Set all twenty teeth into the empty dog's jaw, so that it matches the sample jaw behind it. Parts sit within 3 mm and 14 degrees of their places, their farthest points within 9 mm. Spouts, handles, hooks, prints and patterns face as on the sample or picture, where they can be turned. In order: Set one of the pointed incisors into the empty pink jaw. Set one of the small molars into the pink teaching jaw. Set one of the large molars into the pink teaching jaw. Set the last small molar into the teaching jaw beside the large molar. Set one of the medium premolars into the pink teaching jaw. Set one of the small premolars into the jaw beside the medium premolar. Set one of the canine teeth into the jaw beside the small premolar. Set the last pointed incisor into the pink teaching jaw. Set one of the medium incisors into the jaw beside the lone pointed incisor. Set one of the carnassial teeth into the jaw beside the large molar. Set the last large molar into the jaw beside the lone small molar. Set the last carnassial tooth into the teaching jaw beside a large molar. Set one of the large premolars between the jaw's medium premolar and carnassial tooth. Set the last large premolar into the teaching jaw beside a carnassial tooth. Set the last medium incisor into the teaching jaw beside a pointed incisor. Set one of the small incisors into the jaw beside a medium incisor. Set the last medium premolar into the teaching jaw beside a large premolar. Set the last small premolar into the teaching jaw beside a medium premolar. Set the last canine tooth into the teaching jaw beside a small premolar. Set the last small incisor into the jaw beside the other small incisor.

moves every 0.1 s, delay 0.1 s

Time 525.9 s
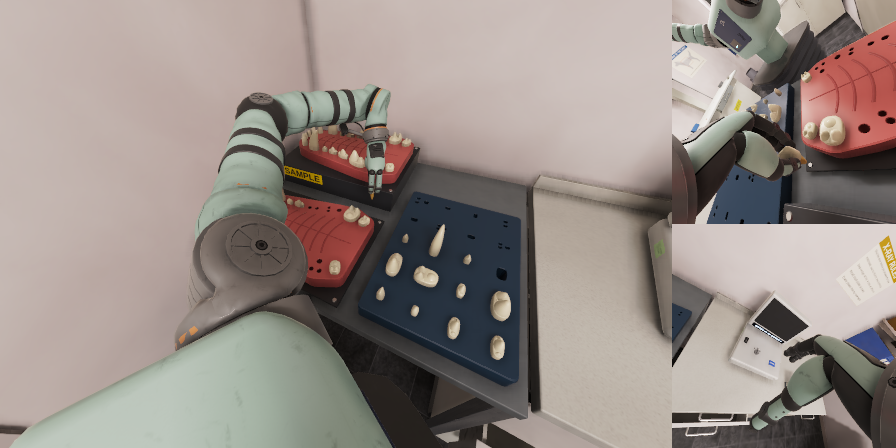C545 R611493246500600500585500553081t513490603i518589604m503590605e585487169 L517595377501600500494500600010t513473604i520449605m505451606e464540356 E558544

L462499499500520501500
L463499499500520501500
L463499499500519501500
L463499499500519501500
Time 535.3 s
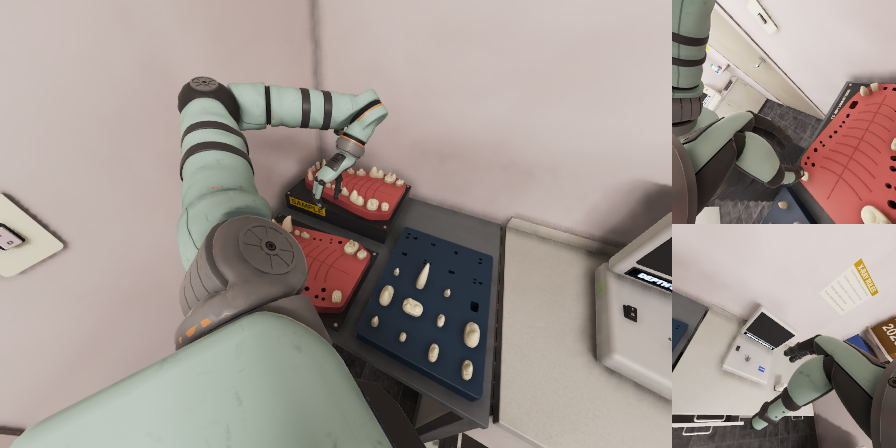C543 R617494251500600500585500553081t513490603i518589604m503590605e587486174 L496586362500600500570500571030t513483604i520440605m505439605e449531351 E558544

hold
R499499498
hold
hold
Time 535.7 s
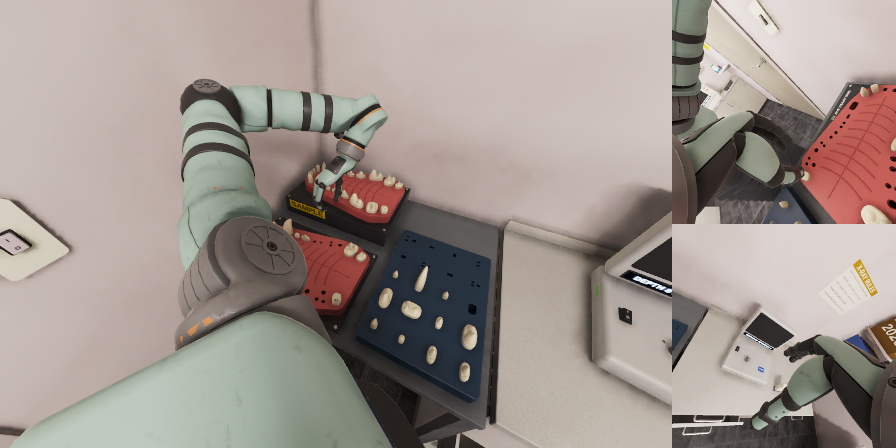C543 R618495251500600500585500553081t513490603i518589604m503590605e588487173 L496587362500600500570500571030t513483604i520440605m505439605e449532351 E558544

B499501499
B490504496
B475509491
B462513487
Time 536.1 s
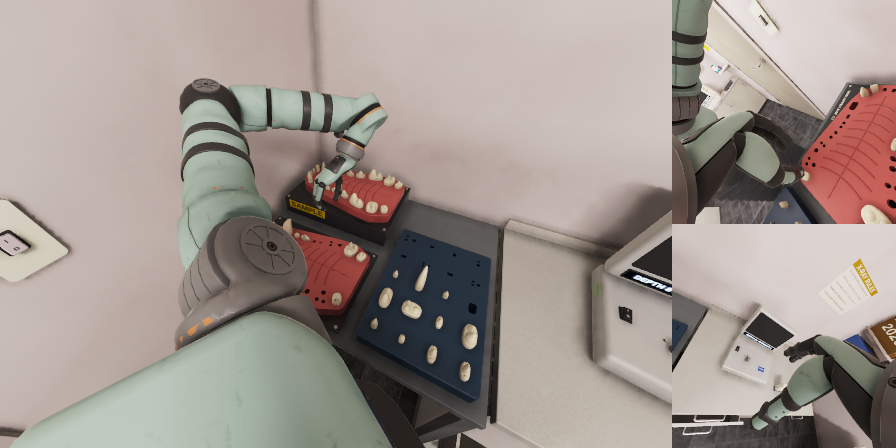C543 R617495251500600500585501553081t513490603i518589604m503590605e586487173 L496587362500600500570500571030t513483604i520440605m505439605e447532351 E558544

B456516485
B458516485
B466512488
B480507493
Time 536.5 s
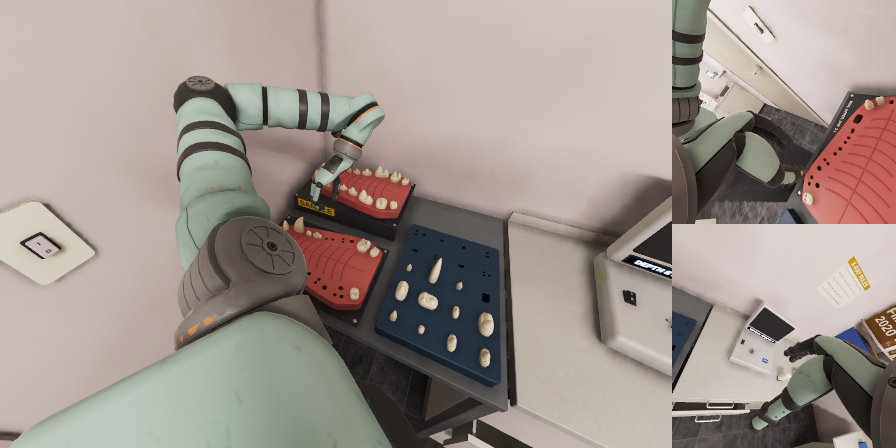C543 R616494250501600500585499553081t513490603i518589604m503590605e588487173 L495586361500600501570499571030t513483604i520440605m505439605e448531351 E558544

hold
hold
hold
hold
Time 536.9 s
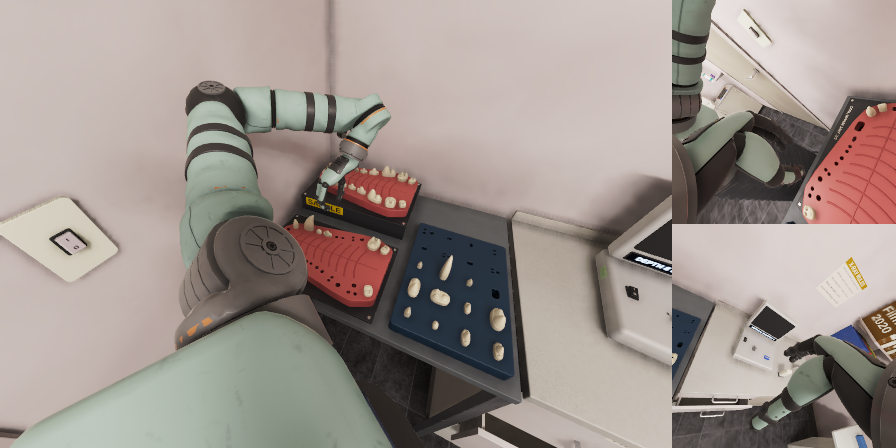C543 R620495251500600500585500553081t513490603i518589604m503590605e591487175 L498587362500600500570500571030t513483604i520440605m505439605e453533352 E559544

hold
hold
hold
hold
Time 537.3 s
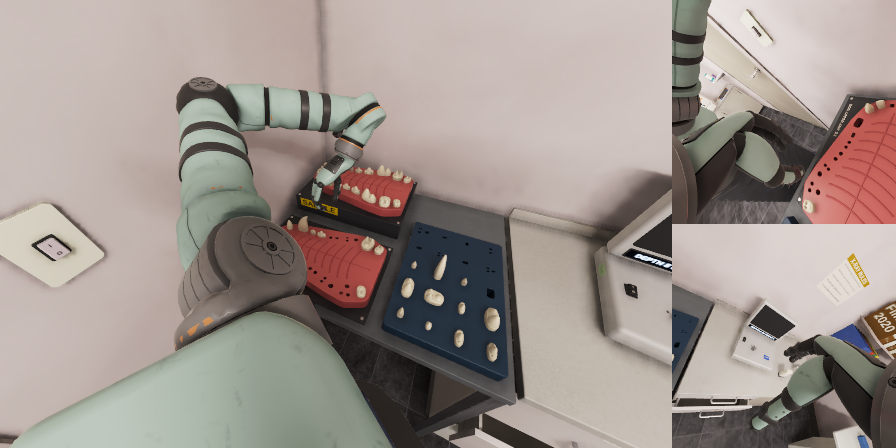C543 R616495250500600500585500553081t513490603i518589604m503590605e586487173 L495586361500600500570500571030t513483604i520440605m505439605e447531350 E558544

hold
hold
R506500499 L509500497500498500500t500504500i500495500m500495500
L510502493500495500500
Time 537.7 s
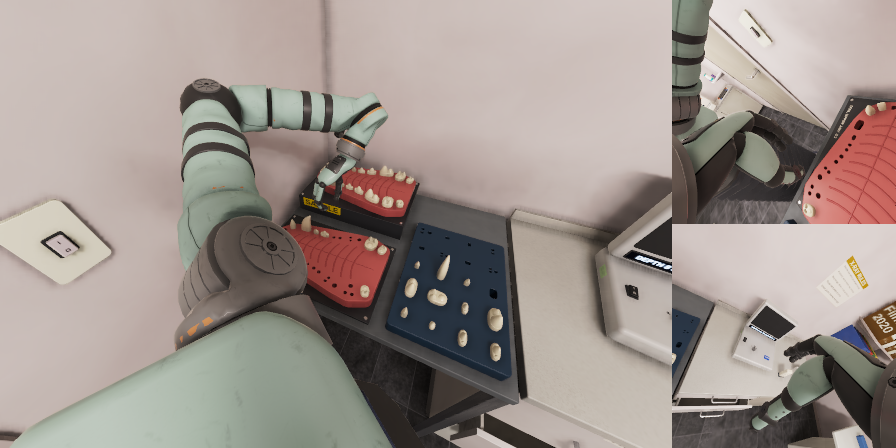C543 R618495251500600500585500553081t513490603i518589604m503590605e588487173 L496587362500600500570500571030t513483604i520440605m505439605e449532351 E558544

L513505490500491500500
L519508489501488500500
L527511487500485500500
L534513486500483499500
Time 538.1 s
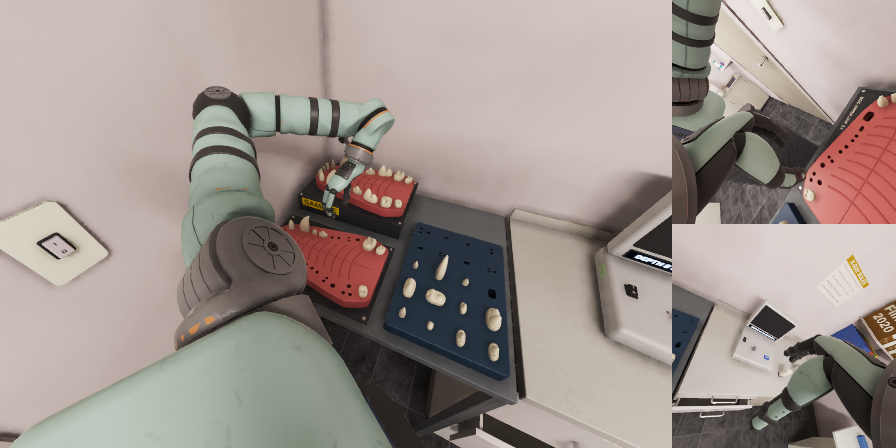C543 R617495251500600500585500553081t513490603i518589604m503590605e587487173 L503590359499600501561500580039t512486604i520435605m505435605e452536354 E558544

L537514485500482499500
L538514484500481500500
L537513484500481500500
L536513483500482499500
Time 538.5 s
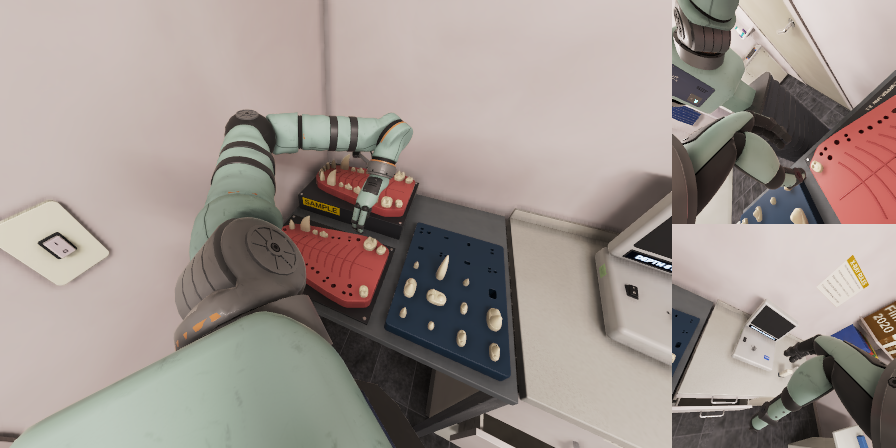C543 R617495251500600500585500553081t513490603i518589604m503590605e588487173 L519597353499600500537500593039t512486604i520435605m505435605e461547357 E558544

L534513483500481499500
L535513483501481499500
L536514483501481499500
L537514484500481499500
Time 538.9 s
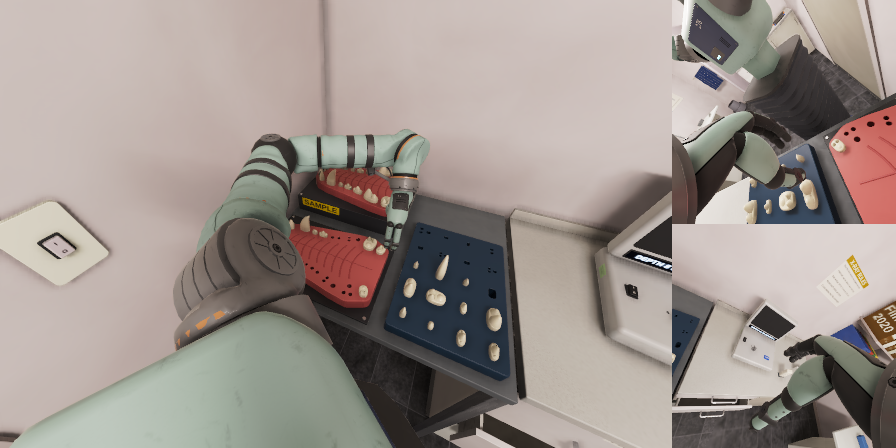C543 R617495251500600500585500553081t513490603i518589604m503590605e587487173 L535603346498600500509500600039t512486604i520435605m505435605e470558359 E558544

L537514484500481499500
L536515484501481499500
L536514484501482499500
L536514484500482499500
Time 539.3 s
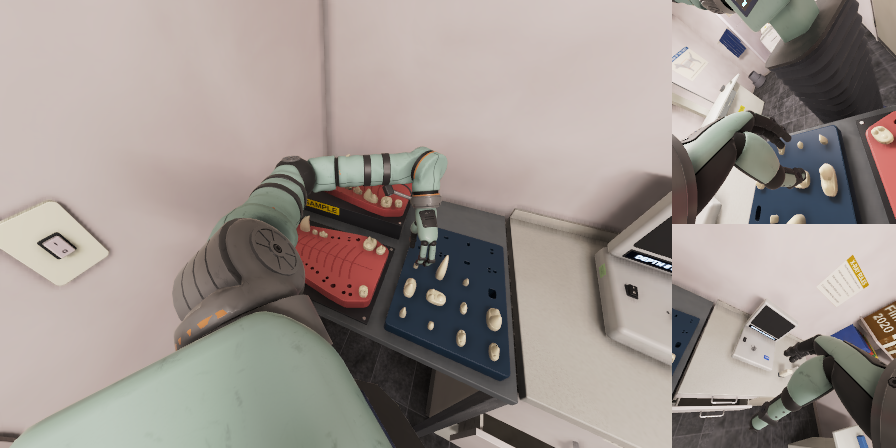C543 R617495251500600500585500553081t513490603i518589604m503590605e587487173 L551610340498600500481500598039t512486604i520435605m505435605e478569357 E558544

L536514484500481498500
L536514484501481499500
L536514485501481499500
L536514485501481499500
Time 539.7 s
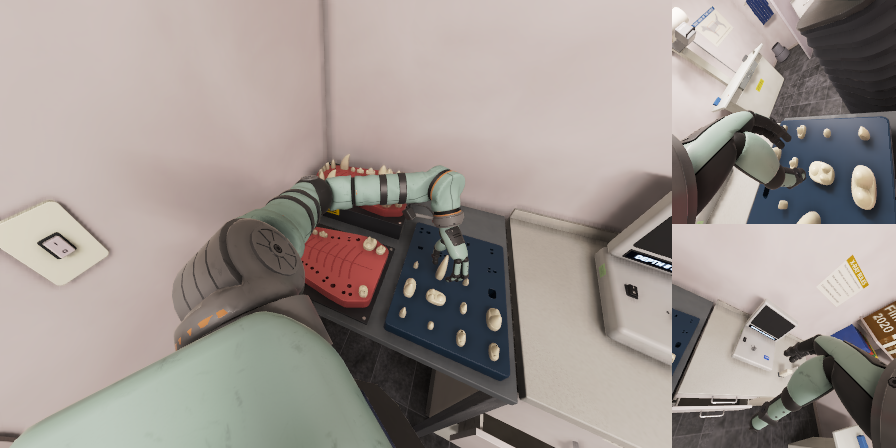C543 R617495251500600500585500553081t513490603i518589604m503590605e587487173 L567617333498600499454500589039t512486604i520435605m505435605e488578353 E558544

L536514484501481499500
L536515484501482499500e523520483
L536516485501482499500
L536517484501481499500
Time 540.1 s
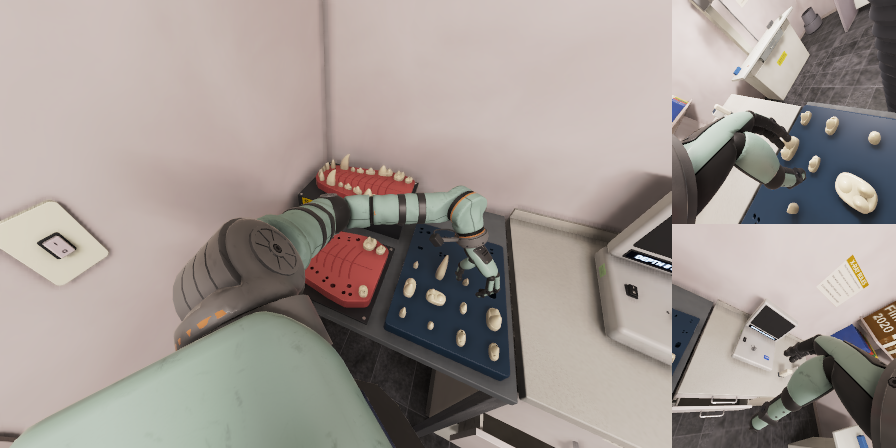C543 R617495251500600500585500553081t513490603i518589604m503590605e587487173 L584624327498600499431500572039t513486604i520435605m505435605e498586347 E558544

L535518485501481499500
L533520486502482499500
L527522488502486499500
L519523492501490499500
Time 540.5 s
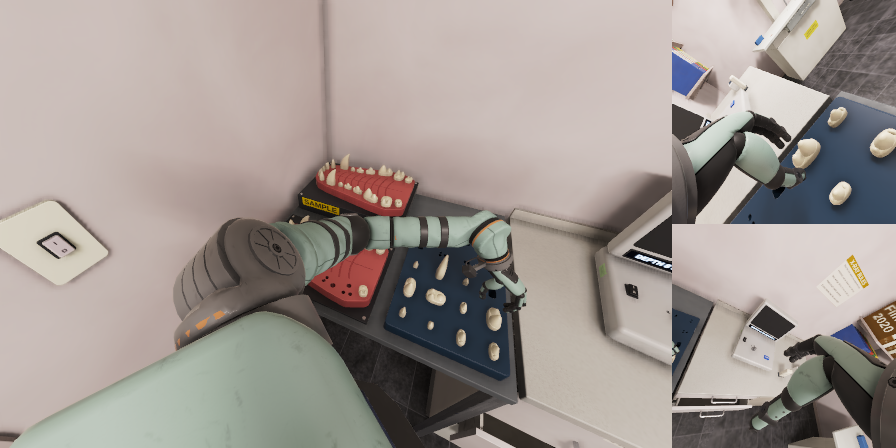C543 R617494251500600500585500553081t513490603i518589604m503590605e587487174 L599633321498600499413499550039t513486604i520435605m505435605e509593338 E558544

L509523496501495499500
L501521499
L499516500
L498511500
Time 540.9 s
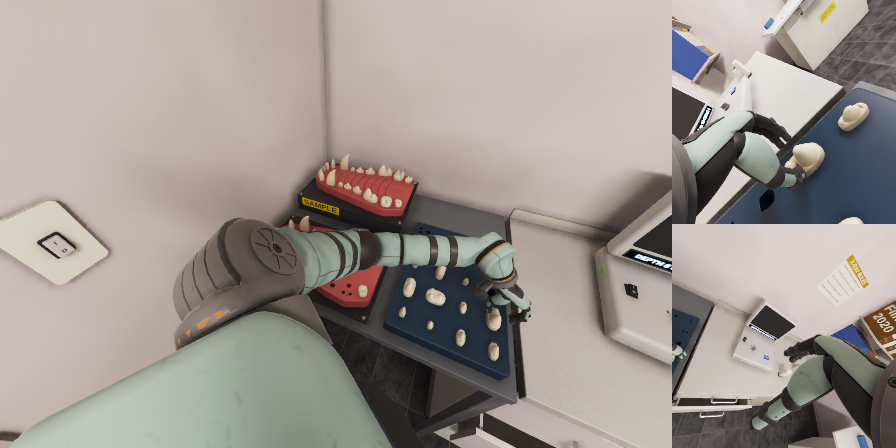C543 R617495251500600500585500553081t513490603i518589604m503590605e587487174 L605644319499600499409499542039t513486604i520435605m505435605e512597332 E558544

L498505500
hold
hold
L497498499t500497500i500502500m500503500
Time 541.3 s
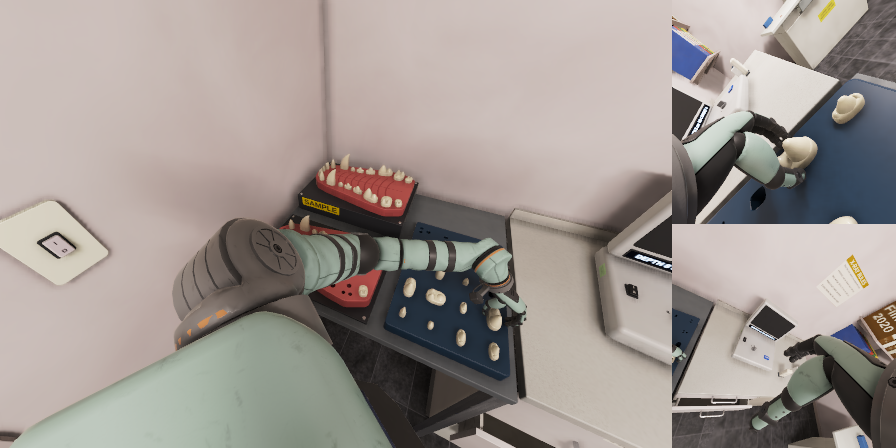C543 R617494251500600500585500553081t513490603i518589604m503590605e587487174 L605647319499600500409499542039t512486604i520435605m505435605e512598331 E558544

L494498498t500495500i500505500m500505500
hold
L497499500t500496500i500504500m500505500
Lt500497500i500504500m500505500
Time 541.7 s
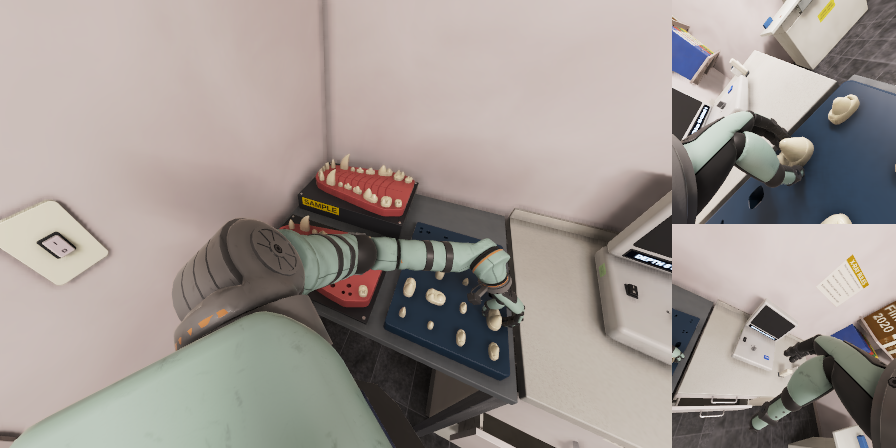C543 R617494251500600500585500553081t513490603i518589604m503590605e587487174 L603647318499600500409499542031t513483604i520439605m505439605e511599331 E558544

Lt500497500i500504500m500505500
Lt500501500m501500500
L499497499t500497500i499500500m500501500
L499493499t501491499i499501500m500503499
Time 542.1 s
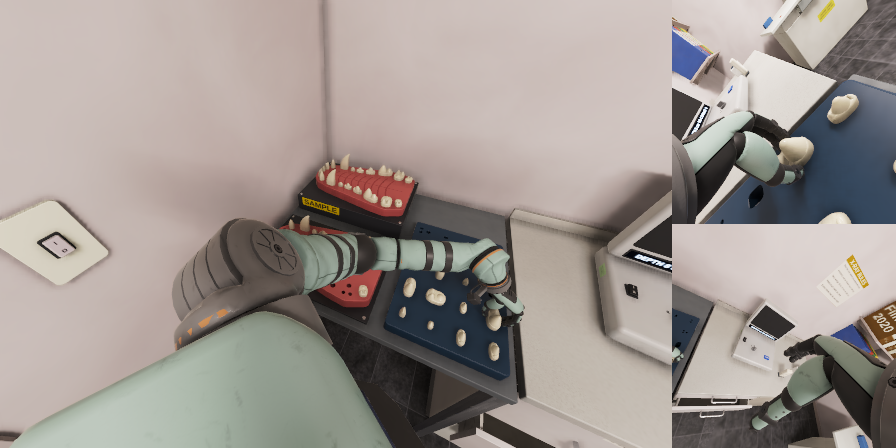C543 R617494251500600500585500553081t513490603i518589604m503590605e587487174 L603647319499600500409499542029t512483604i520442605m505441605e511599331 E558544

L499487500500500499500t501486497i499504499m500506498
L498478501t501487497
L496472502500501499500t501487496i500508498m500508497
L487471509500505500500t501487497
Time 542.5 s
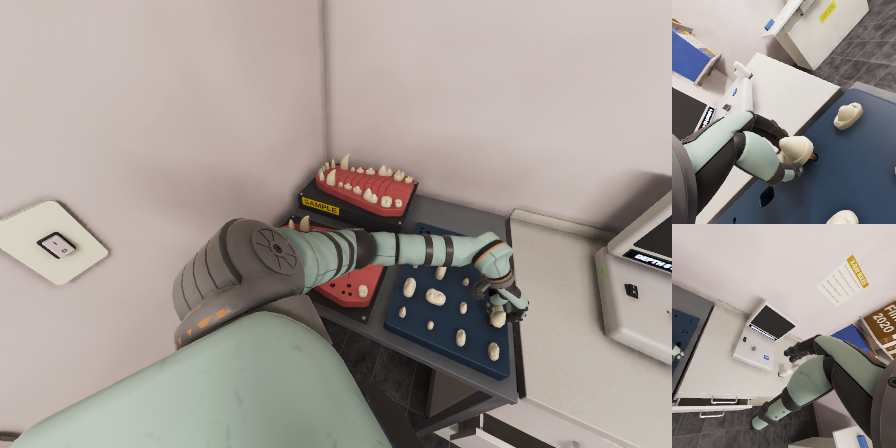C543 R617494251500600500585500553081t513490603i518589604m503590605e587487174 L603640319500600500409500542026t513480604i520441605m506442605e510597333 E558544

L476473517500509500500
L467479525500513500500i499507499
L460485531500516501500
L457490533500517501500
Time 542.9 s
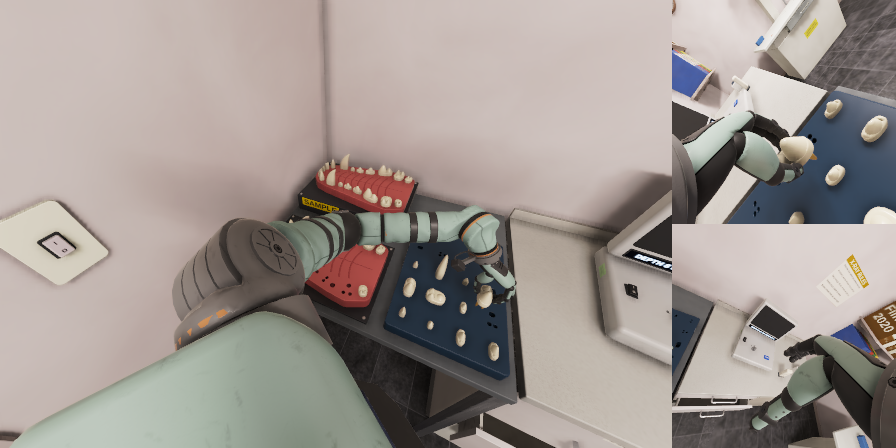C543 R617494251500600500585500553081t513490603i518589604m503590605e587487174 L592630328500600501417500555026t513480604i520442605m506442605e502592342 E558544

L457493533499518500500
L457495534499518500500
L457496534500518501500
L457497533500518501500
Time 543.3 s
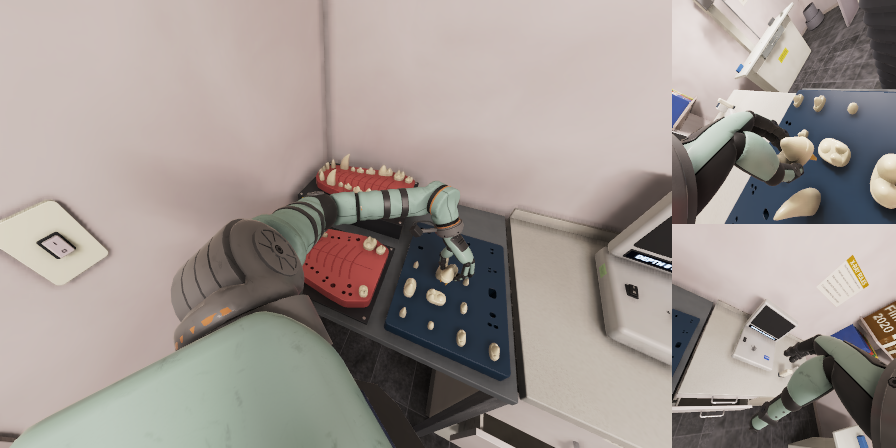C543 R617494251500600500585500553081t513490603i518589604m503590605e587487173 L573628342501600500434501576026t513480604i520442605m506442605e489585350 E558544

L457497533500517501500
L457497533500517501500
L456497534500518501500
L456497533500518501500
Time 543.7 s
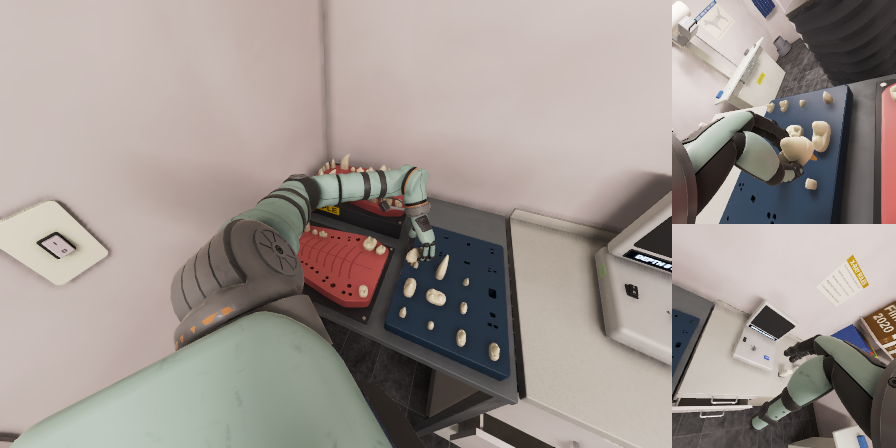C543 R617494251500600500585500553081t513490603i518589604m503590605e587487173 L554627357500600500457500590026t513480604i520442605m506442605e480577355 E558544

L457497533500518501500
L457498533500518501500
L458499533500517500500
L460501531501517500500
